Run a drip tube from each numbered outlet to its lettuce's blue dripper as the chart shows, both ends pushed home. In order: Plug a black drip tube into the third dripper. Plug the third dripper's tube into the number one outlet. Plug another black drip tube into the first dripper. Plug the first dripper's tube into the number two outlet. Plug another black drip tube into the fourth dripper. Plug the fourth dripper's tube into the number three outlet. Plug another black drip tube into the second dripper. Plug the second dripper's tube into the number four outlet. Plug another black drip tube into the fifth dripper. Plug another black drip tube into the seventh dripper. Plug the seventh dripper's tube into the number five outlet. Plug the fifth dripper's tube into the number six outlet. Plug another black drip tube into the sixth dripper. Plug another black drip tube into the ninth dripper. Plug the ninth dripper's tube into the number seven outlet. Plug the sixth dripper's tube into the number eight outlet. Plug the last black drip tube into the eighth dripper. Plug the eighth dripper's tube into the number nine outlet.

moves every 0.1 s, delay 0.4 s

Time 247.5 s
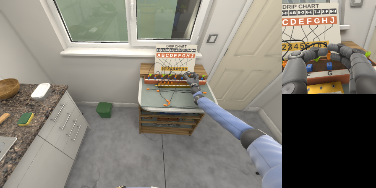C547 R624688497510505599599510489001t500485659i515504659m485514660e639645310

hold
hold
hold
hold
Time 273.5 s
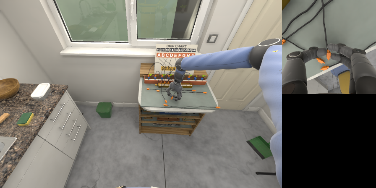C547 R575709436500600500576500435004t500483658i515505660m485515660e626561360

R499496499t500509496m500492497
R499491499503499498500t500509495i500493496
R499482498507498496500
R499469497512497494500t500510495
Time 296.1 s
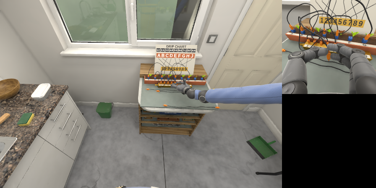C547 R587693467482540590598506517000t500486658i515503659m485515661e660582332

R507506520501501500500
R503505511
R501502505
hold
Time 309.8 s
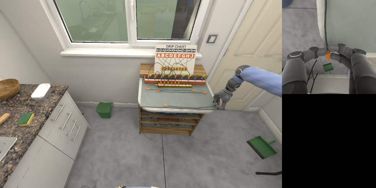C547 R665710413500600500508500600003t500484658i515505659m485514660e675585311

R498495510505505504500t500506497
R498491518509509507500
R498488527514514511500
R498487535518518514500t500507497i500496498m500493497
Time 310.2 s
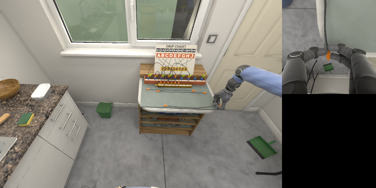C547 R665710413500600500510500600003t500484658i515505659m485514660e675585311

R497485540520520516500t500508496i500495498m500492497e509511479
R493484541521521517500i500494497m500491496e509513477
R487484539522521517500t500509495m500490496e508518474
R479485534522521517500i500493496e507523471
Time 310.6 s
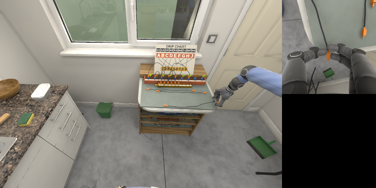C547 R664707424489598516527487596002t500485658i515504659m485514660e677587307

R472484530523521517500e505525472
R465485527523521518500m500490495
R462485526523522518500t500510494
R461486525522522517500
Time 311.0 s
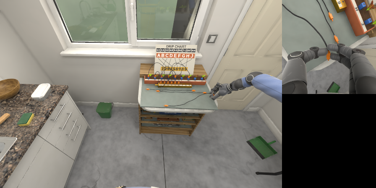C547 R660701442477584548558472576001t500485658i515504659m485513661e681591297

R460486525522522517500
R460487526523521518500e474551502
R460488526523521517500
R460487526522521516500
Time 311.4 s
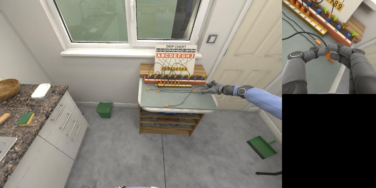C547 R645695456479559578585472545001t500485658i515503659m485513661e682602288

R462489525520521516500e448558523
R464491529518518514500e443549532
R466494533515514510500e440542537
R470497537510509506500e442532538
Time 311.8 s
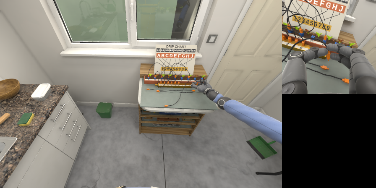C547 R629689468494529595599487510000t500485658i515503659m485513661e672622288

R474500538506505503500e449520538
R480502534e459510534
R484504527501501501500e467506528
R490502518e477503520
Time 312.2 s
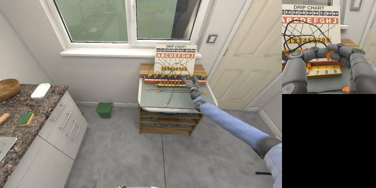C547 R616686481513508599599506487000t500485658i515503659m485513661e651642299

R494501510
hold
R498498500
hold
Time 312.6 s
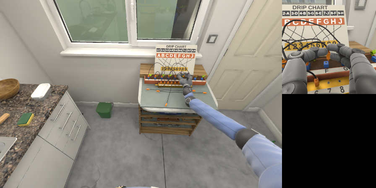C547 R609687495515505599598509484000t500485658i515503659m485513661e634647312

hold
hold
hold
hold
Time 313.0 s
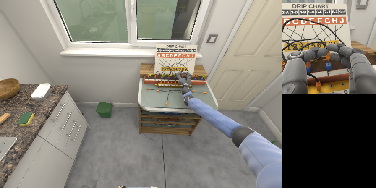C547 R607688497515505599598509484000t500485658i515503659m485513661e631648314

hold
hold
R499503498498503499500t500512494i500493496m500489495
R498507497496505499500t500516490i500489493m500485492
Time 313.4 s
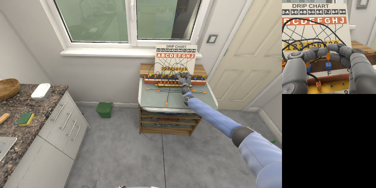C547 R607688497515505599598509484000t500485658i515503659m485513661e631648314

R497508498497504499500
R499505501t500516490m500484492
R499504501i500489493
R499501500500501500500
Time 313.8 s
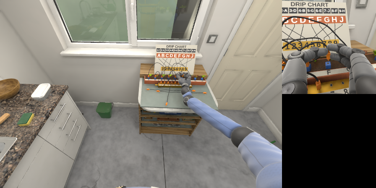C547 R607690497518507598598508481000t500486658i515503659m485513661e630648315

hold
R499500499
hold
hold
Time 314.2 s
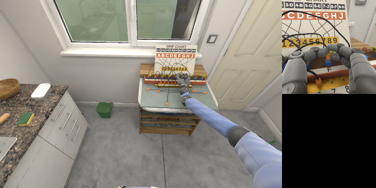C547 R607692497521508598598507479000t500486658i515503659m485513661e628649316

R498499499497500497500t500520486i500485490m500481488
R498499500495500495500t500521485m500480488
R498501500i500484490
R498504499t500521485
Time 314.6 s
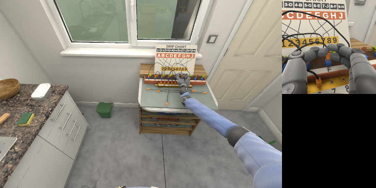C547 R608692497521508597597507478000t500486658i515503659m485513661e627650316

R499507499e496499504
R499510499
R499512499
R499513498
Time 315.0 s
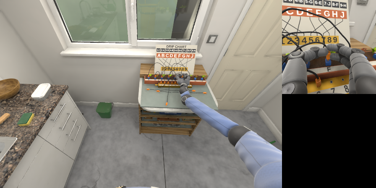C547 R607693498522512597598502478000t500487658i515502659m485513660e628648317

R499510499
R499509499
R499503499
R499498499
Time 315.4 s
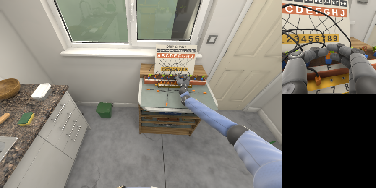C547 R608695499522511597597502478000t500487658i515502659m485513660e627648318

R499497499
hold
hold
hold
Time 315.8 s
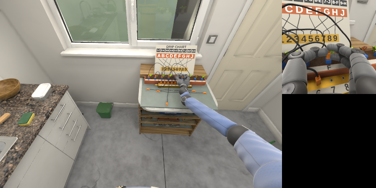C547 R608694499522512597597502478000t500487658i515502659m485513660e627649318

hold
hold
hold
hold
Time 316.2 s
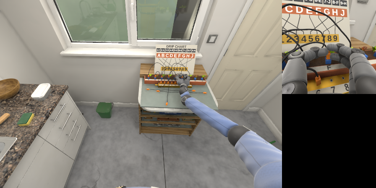C547 R607694498522512597598502478000t500487658i515502659m485513660e628648317

hold
hold
hold
hold
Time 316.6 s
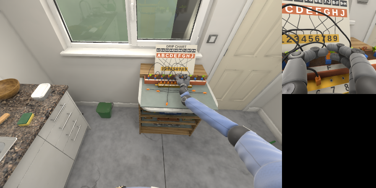C547 R607694498522512597598502478000t500487658i515502659m485513660e628648317

hold
hold
hold
hold
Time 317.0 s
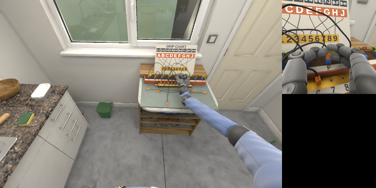C547 R607694498522512597598502478000t500487658i515502659m485513660e628648316

hold
hold
hold
hold
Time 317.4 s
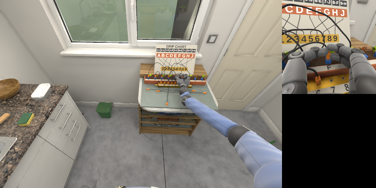C547 R607694498522512597598502478000t500487658i515502659m485513660e628648316

hold
hold
hold
hold
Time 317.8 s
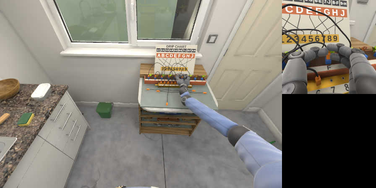C547 R607694498522512597598502478000t500487658i515502659m485513660e628648316

hold
hold
hold
hold
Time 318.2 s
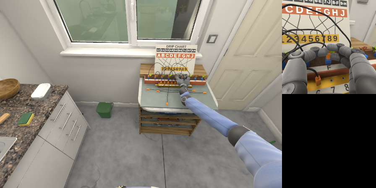C547 R607694498522512597598502478000t500487658i515502659m485513660e628648316

hold
hold
hold
hold
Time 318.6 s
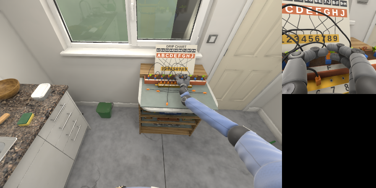C547 R607694498522512597598502478000t500487658i515502659m485513660e628648316

hold
hold
hold
hold
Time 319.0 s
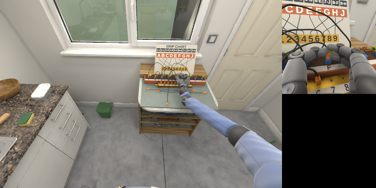C547 R607694498522512597598502478000t500487658i515502659m485513660e628648316

hold
hold
hold
hold
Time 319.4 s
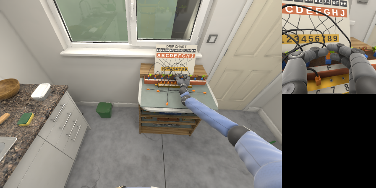C547 R607694498522512597598502478000t500487658i515502659m485513660e628648316

hold
hold
hold
hold
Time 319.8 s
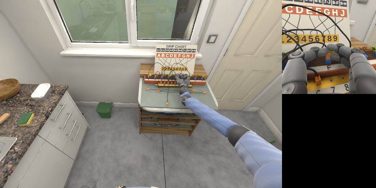C547 R607694498522512597598502478000t500487658i515502659m485513660e628648316

hold
hold
hold
hold
